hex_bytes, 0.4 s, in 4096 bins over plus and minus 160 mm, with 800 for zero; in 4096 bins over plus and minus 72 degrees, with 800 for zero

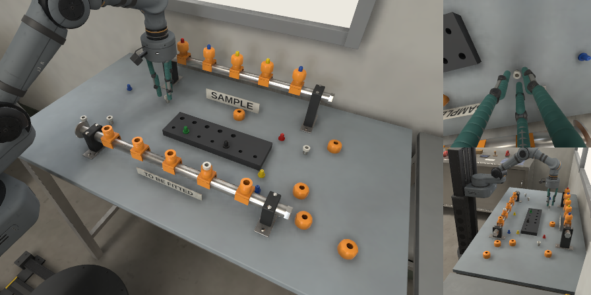R -186 558 815, -1 100 0, -100 0 -4, 32. Base. Camera 600, 0 71 70, 100 -1 0

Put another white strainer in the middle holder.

7FF7F8864800800800DFA800800800
